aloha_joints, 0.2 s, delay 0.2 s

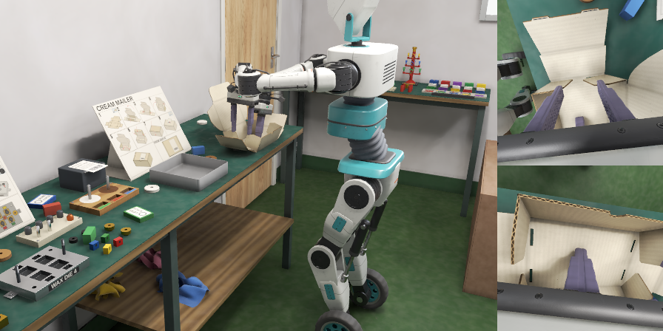R joints 80 19 -97 81 -90 66 -121, 489 0 16, 0 26 -96, -4 96 26, 0. L joints 84 29 -87 88 83 -89 -29, 503 124 89, 3 1 -100, 100 2 3, 65. Torso joints 372. Base. Camera -543 1942 696, 46 -82 -34, -87 -49 1
[1.467, 0.500, -1.521, 1.544, 1.457, -1.560, -0.504, 0.51, 1.399, 0.330, -1.685, 1.421, -1.576, 1.146, -2.107, 0.00, 0.372, 0.000, 0.000, 0.000]

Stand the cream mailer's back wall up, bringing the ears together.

[1.445, 0.503, -1.535, 1.540, 1.442, -1.538, -0.510, 0.33, 1.391, 0.326, -1.690, 1.412, -1.575, 1.147, -2.111, 0.00, 0.371, 0.000, 0.000, 0.000]
